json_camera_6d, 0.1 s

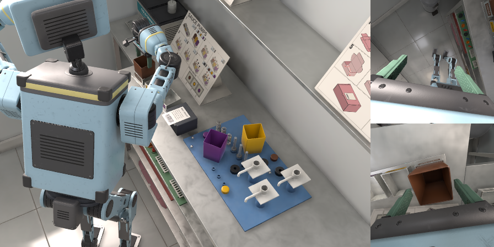R -210 -326 2179, -1 64 77, -58 -63 52, 96. L -576 -360 1839, -1 65 76, 97 18 -14, 110. Base. Camera 1578, 1 -65 -76
{"right": {"position": [-0.210, -0.326, 2.179], "rotation": [-0.816, 0.439, -0.375, -0.578, -0.627, 0.523], "gripper": 0.096}, "left": {"position": [-0.576, -0.360, 1.839], "rotation": [0.224, -0.739, 0.635, 0.975, 0.178, -0.136], "gripper": 0.110}, "base": [0.000, 0.000, 0.000]}

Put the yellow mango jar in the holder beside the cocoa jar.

{"right": {"position": [-0.201, -0.343, 2.146], "rotation": [-0.821, 0.434, -0.370, -0.570, -0.631, 0.526], "gripper": 0.096}, "left": {"position": [-0.576, -0.360, 1.839], "rotation": [0.224, -0.740, 0.635, 0.975, 0.178, -0.136], "gripper": 0.110}, "base": [0.000, 0.000, 0.000]}
